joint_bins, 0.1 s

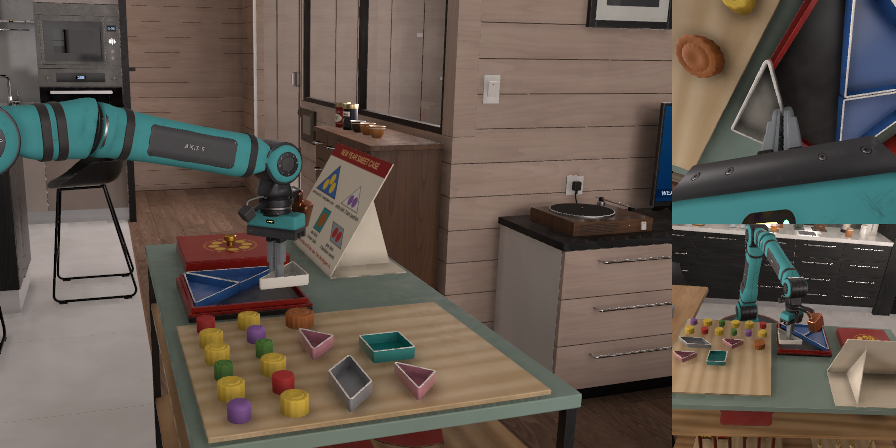R joints -31 15 88 0 77 -29, 700 383 79, 0 0 -100, -87 50 0, 3. Camera 666 -1063 512, 10 97 -23, 99 -10 1

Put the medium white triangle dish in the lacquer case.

127 128 129 126 127 131 0
